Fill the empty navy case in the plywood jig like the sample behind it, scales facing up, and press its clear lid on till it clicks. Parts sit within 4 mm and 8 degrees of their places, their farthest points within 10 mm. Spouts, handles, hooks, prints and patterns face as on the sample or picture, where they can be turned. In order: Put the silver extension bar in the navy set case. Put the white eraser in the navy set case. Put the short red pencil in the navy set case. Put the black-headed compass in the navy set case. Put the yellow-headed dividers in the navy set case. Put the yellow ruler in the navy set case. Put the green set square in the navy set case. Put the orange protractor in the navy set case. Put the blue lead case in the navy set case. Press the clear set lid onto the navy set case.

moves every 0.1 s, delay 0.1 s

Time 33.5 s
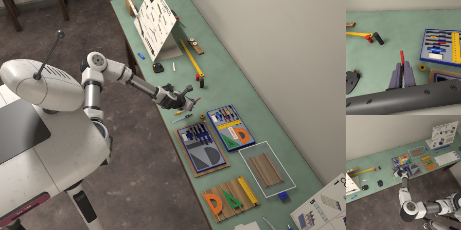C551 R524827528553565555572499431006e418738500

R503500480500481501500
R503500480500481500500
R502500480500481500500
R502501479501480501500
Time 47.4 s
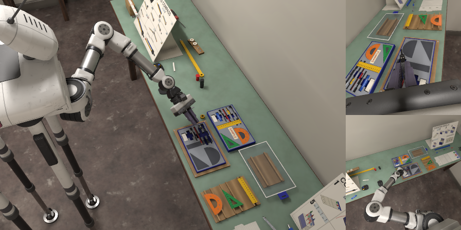C551 R524820488559559445432500427009e419737550

R502502500500502500500
R504505501500504500500
R508509501500508500500
R512513501500511500500
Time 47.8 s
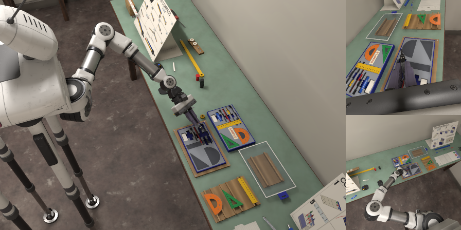C551 R526822489557559443429500430009e420738550

R515517502500514500500
R517519503500516500500
R518520502500517500500
R518520502500517500500
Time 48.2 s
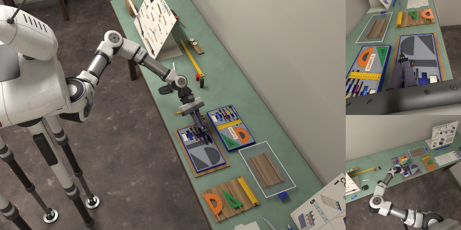C551 R532829489543559432415500447009e428749550

R516520502500515499500
R513519502500512499500
R508516501500507500500
R503512500501503500500
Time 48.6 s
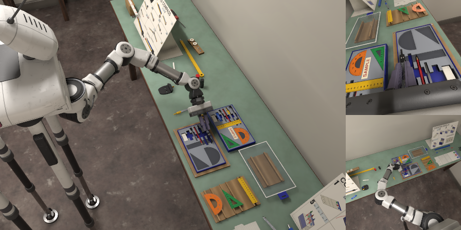C551 R538837490528559425406501465009e440762546

R500507500
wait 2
R500500500
hold
R500503500
